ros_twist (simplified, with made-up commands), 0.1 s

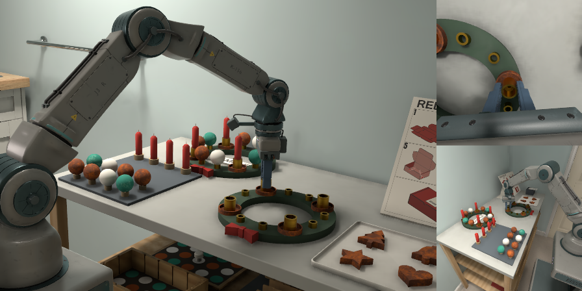R 623 -193 49, 1 -1 -100, 81 59 0, 26. Base. Camera -449 -787 491, 79 55 -28, 58 -82 3

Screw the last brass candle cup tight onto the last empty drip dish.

twist: {linear: {x: 0.000, y: -0.001, z: 0.000}, angular: {x: 0.08, y: -0.04, z: -1.92}}
gripper: {position: 0.020}
cmd_vel: {linear: {x: 0.000, y: 0.000}, angular: {z: 0.00}}
